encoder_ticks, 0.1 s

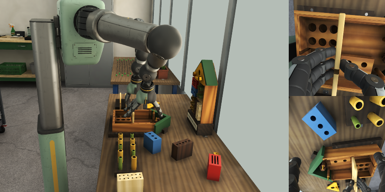R joints 85 69 -117 141 -50 -23 -11, 312 -198 182, 10 30 -95, -94 33 1, 126, tips 0 -75 145, 23 95 135, 0 74 147, -23 95 135. L joints 85 7 -117 113 -72 -9 0, 327 39 130, -7 12 -99, 96 -25 -10, 3, tips 0 12 144, 23 -9 146, 0 -9 146, -23 -9 147. Torso joints 902. Base. Camera -92 -1210 659, 34 88 -33, 94 -35 4
3017,2835,714,3655,1474,1785,1926,126,0,-75,145,23,95,135,0,74,147,-23,95,135,3019,2129,719,3330,1232,1944,2044,3,0,12,144,23,-9,146,0,-9,146,-23,-9,147,902,0,0,2048

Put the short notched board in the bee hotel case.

3017,2832,715,3656,1473,1784,1929,126,0,-75,145,23,99,132,0,74,147,-23,99,132,3013,2122,713,3322,1232,1939,2044,0,0,-9,133,23,1,142,0,3,141,-23,3,141,902,0,0,2048
